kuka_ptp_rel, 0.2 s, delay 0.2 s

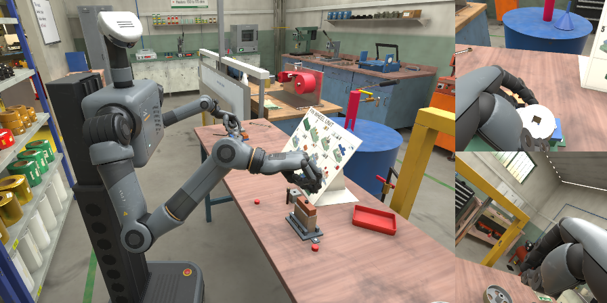R joints 10 21 2 126 -4 -63 24, 608 -338 1117, 63 -14 -77, 75 -16 64, 0, tips 16 41 123, 24 52 125, 6 50 124, -13 41 61. L joints -31 32 31 130 53 -63 47, 414 461 946, 35 -52 -78, -76 -64 8, 30, tips 16 -14 124, 26 -74 125, 6 -45 63, -14 -42 57. Torso joints 675. Base. Camera 426 -885 1485, -4 90 -44, 100 3 -3

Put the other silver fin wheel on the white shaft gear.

R: PTP_REL {A1 -0.02, A2 0.01, A3 0.04, A4 -0.01, A5 0.05, A6 0.03, A7 -0.01}
L: PTP_REL {A1 1.06, A2 -1.34, A3 -0.10, A4 -1.91, A5 -5.39, A6 0.64, A7 3.94}
L: GRIP(14.4)
L: SET_thumb({thumb_x 0.0, thumb_y 1.0, thumb_z 0.5})
